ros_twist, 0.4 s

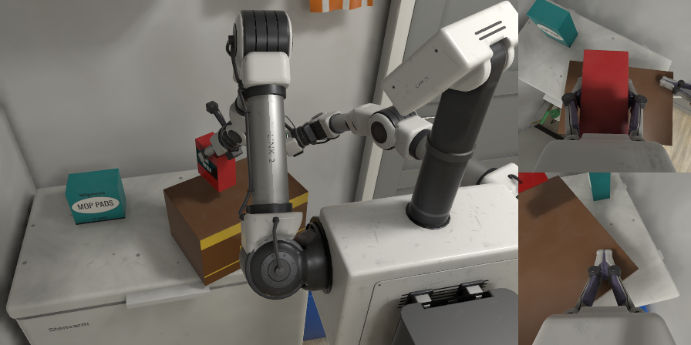R 722 136 216, 17 83 -54, 98 -20 0, 0. L 603 294 348, 60 30 -74, 44 -90 -1, 58. Camera -411 368 1116, 75 -15 -64, -19 -98 0

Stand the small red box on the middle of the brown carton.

right_twist: {linear: {x: 0.000, y: -0.001, z: 0.000}, angular: {x: 0.00, y: 0.00, z: 0.00}}
right_gripper: {position: 0.000}
left_twist: {linear: {x: 0.004, y: -0.108, z: -0.050}, angular: {x: -0.01, y: 0.01, z: -0.12}}
left_gripper: {position: 0.050}
